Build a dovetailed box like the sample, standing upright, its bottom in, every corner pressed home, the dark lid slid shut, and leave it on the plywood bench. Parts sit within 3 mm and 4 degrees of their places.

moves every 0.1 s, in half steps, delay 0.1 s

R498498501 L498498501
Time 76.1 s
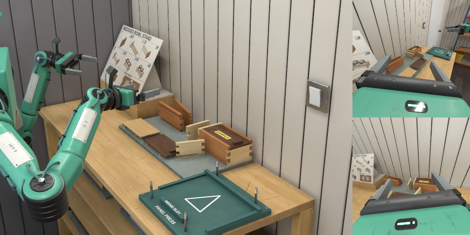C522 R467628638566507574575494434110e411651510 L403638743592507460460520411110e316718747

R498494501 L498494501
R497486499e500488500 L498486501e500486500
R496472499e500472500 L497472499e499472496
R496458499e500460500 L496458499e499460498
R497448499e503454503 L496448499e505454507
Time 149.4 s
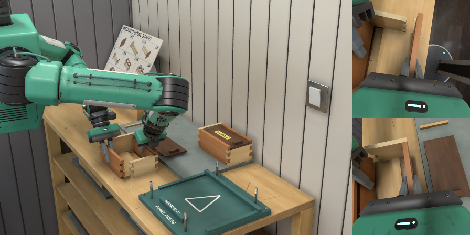C522 R459702672470580552586500550011e487608565 L433703656525587457414500450012e379629758

L515500507
L510502503
hold
L499500498
hold
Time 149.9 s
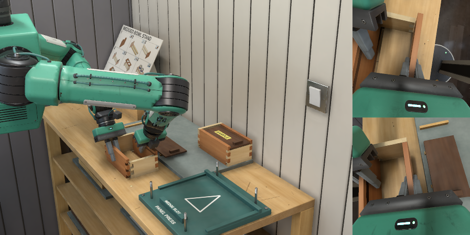C522 R459702672470580552586500550011e487608565 L436703657525587458414500449012e380628758

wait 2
L500500500
R497498499 L502500499500502500500
L507500502e513490500
L510500505
R499498498500500500500 L512500504
L512500504
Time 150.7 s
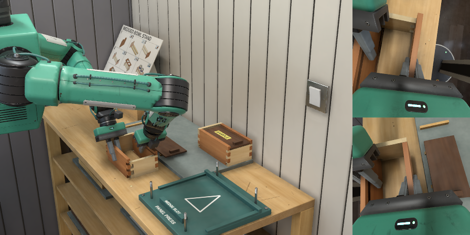C522 R459702673470580552586500551011e487608565 L437703658524587457413500451012e381627759

hold
L502500499
hold
hold
R494498496499500503500 L504500501502498499500
R491498493499498503500 L508500504503498497500
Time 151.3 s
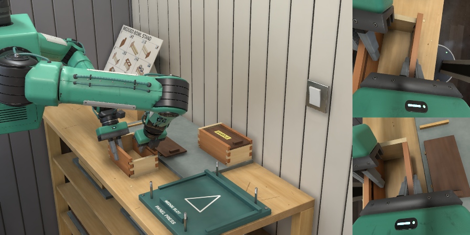C522 R459702673470580551586500550011e487609565 L439703659524587457413499450012e381626759

R487498492499496503500 L510500505503498497500
R483498489498496505500 L513498508503496497500
R482498490
L513500508503498497500
hold
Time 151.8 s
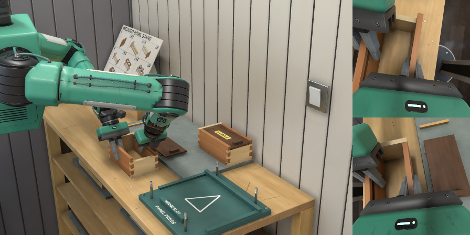C522 R459702672470580551586501550011e487609565 L439703659525587458414500450012e381627758

hold
R487498494499496503500 L506500504502498499500
R490498497499498503500 L503500501502500499500
R496498499500500500500 L497500499501500502500
R501498502501500497500 L494500496501502502500
L492500496
hold
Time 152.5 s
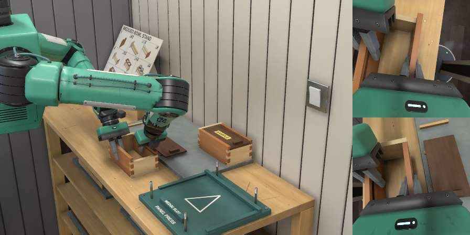C522 R459702672470580551586500550011e487609565 L439703659524587458414500450012e381627759

hold
R500498500 L497500497
R497498499500500500514 L499500496500502500514
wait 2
L497498499
R499494496 L497494499
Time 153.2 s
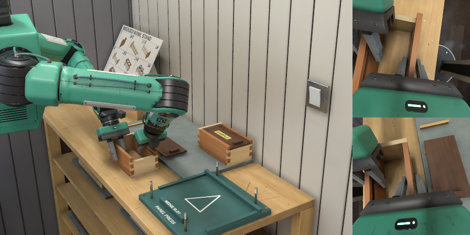C522 R459702673470580551586500550025e487609565 L439703659524587457413500450026e381627758

R501474491 L499472498
R507452485 L499444498
R514428478 L497416503e500452517
R524418477502500499532 L497404516497498499534e485440524
R549440494505500502500 L492428549492500494500
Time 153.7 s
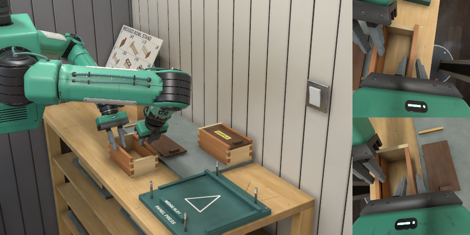C522 R461690670470580552586500550025e489603561 L439690660524587457413500450026e381621761

R576478512506500506500 L487460585487500492500
R591504525509500507500 L486480605483500489500
R588516528510500505500 L486486605482500490500
R571530522508500504500 L487502589484500491500
R549538513505500502500 L490518567489500493500
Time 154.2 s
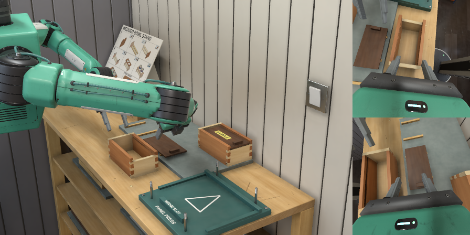C522 R482688674466575557586501550057e487611556 L436681683531578446413500450060e355608770

R525540506 L492530537494500496500
R509530501 L496528514
R501516497 L498518501
hold
hold
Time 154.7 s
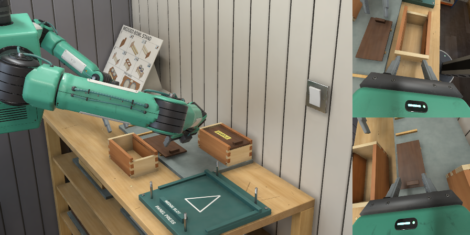C522 R487696676465574558586501551057e485620559 L435687691533575443413500450060e347607770

hold
R497498499
hold
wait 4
R499496496
hold
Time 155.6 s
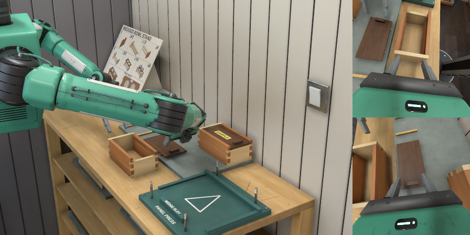C522 R487696676466574558586501550057e485620559 L435687691533575443413500450060e347607770

hold
hold
R499516498501500502500 L500516494498500501500
R501532496 L499534492e523510498
R499536496 L499544492e525514498
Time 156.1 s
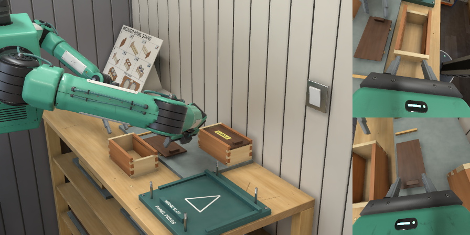C522 R487698675465573558586501550057e485621559 L435690690533575442413499450060e348608770

R499526498 L502542493
R497514497 L502534489
L504520486
L502508489
R499498498 L500502494
